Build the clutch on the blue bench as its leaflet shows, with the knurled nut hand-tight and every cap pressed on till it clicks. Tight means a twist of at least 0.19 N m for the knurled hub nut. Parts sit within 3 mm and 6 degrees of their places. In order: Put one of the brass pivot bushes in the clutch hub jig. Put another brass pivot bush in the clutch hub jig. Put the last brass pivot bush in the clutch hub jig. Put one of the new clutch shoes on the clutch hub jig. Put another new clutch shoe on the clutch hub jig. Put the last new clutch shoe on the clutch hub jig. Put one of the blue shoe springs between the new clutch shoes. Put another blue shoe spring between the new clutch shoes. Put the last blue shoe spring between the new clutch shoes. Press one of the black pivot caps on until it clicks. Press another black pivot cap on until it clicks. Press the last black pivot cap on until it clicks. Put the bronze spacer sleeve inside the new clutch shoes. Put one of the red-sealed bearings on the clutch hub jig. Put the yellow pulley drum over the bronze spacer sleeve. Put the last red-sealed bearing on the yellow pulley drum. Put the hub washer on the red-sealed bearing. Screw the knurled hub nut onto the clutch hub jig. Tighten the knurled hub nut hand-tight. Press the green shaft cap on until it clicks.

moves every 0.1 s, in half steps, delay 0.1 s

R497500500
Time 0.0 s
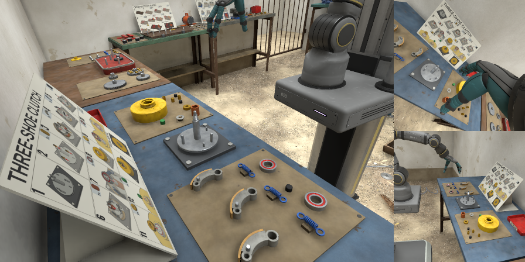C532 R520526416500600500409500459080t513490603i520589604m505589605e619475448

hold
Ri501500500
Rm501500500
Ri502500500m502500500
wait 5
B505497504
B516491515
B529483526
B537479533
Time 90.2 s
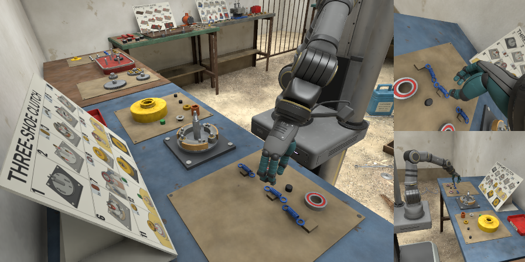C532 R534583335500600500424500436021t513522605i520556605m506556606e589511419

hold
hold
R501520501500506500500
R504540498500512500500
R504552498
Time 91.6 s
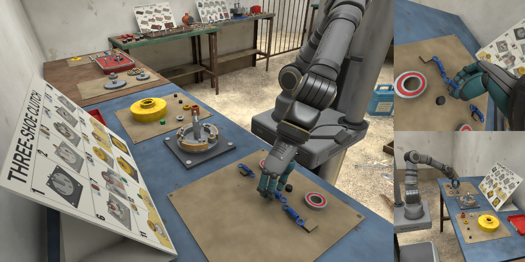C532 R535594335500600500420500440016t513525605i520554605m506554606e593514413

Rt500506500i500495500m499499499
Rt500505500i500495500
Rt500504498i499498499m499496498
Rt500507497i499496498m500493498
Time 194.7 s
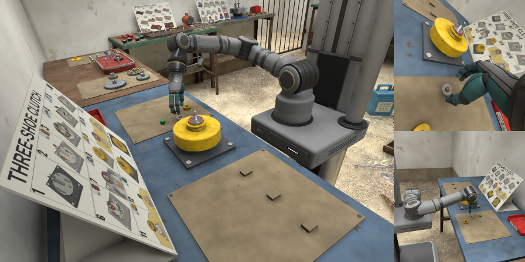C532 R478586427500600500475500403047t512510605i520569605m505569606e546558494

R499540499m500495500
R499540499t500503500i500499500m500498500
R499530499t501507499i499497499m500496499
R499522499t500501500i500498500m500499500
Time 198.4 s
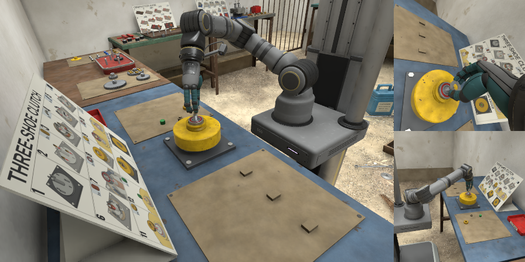C532 R494567388500600500475500403023t513520604i520555605m505557605e538541478

hold
hold
R500508500497500497500
R501518499496500496500
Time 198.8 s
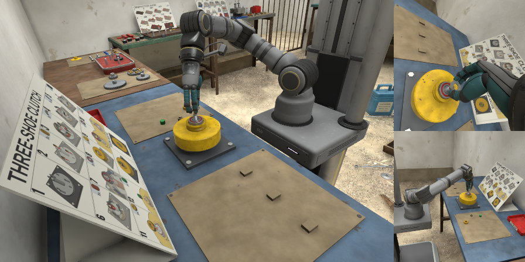C532 R493567388500600500475500403023t513520604i520556605m505557605e538541478

R501522499496500496500
R500520500
R500518500
R500518500
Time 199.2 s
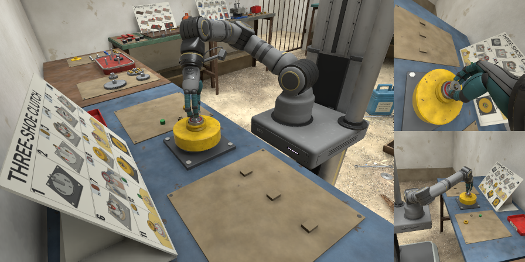C532 R494572388502600498475498403023t513520604i520556605m505557605e537543479

R500516500t500510498
R500514500
hold
hold
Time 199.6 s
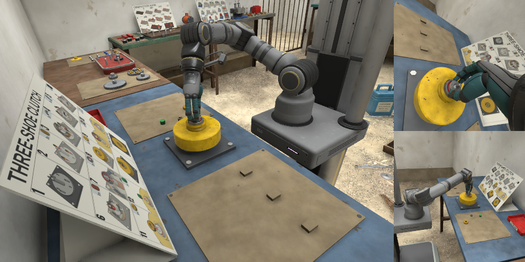C532 R494574388502600498475498403023t513520604i520556605m505557605e538544480

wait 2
R499502499t500505499i500497499m500497499
Rt501500500i500500501m500499500
Rt500499500i500501500m500501500
R499498501t500499500i500502500m500502500
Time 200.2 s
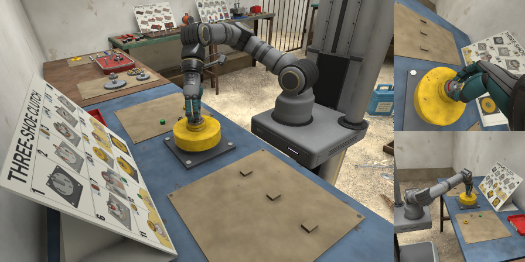C532 R494574388502600497475498403025t513519604i520555606m505557605e537544480

R499496501t500499500i500503500m500503500
R500488500t500498500i500504500m500503500
R500468500t500496500i500507500m500505500
R497448506t500497500
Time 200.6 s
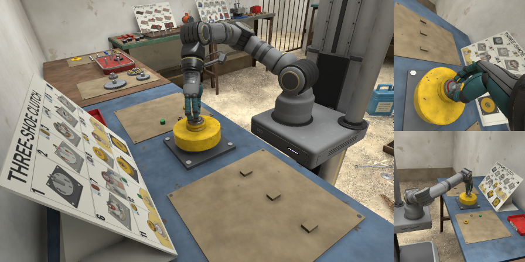C532 R494573388502600497475498403030t513517604i520559606m505560605e538544480

R494444533
R487456565e518508525
R482484594501500501500e527526545
R480510608
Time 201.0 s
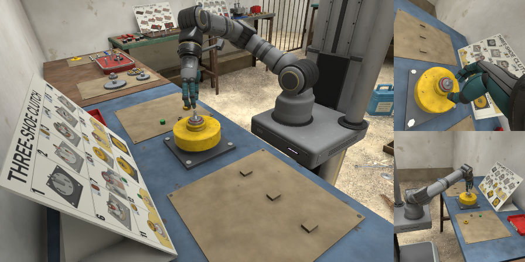C532 R492564397501600497475498403037t513515604i520564606m505564605e540544483

R480530611
R480538611
R481542609503500500500
R481544609e534544540
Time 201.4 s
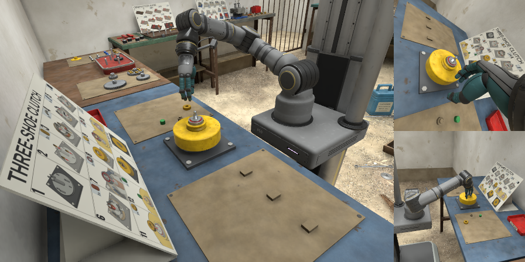C532 R489569415501600498475498403037t513515604i520564606m505564605e545549490

R480544608
R480546608503500500500
R481548604
R483548597
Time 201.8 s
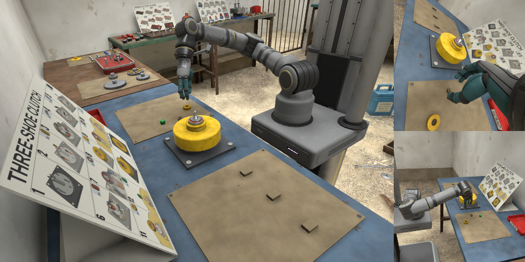C532 R485578434501600499475499403037t513515604i520564606m505564605e552557497

R486546575503500500500
R490542551
R495530526
R496516510
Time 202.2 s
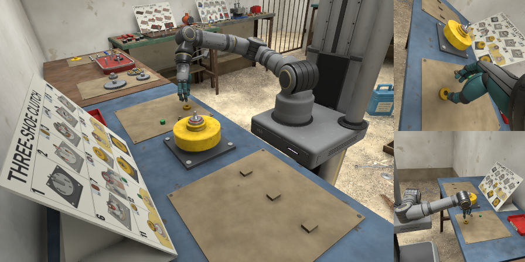C532 R483586447500600499475500403037t513515604i520564606m505564605e556562500

R499506501
hold
hold
hold
R497514500e499512501
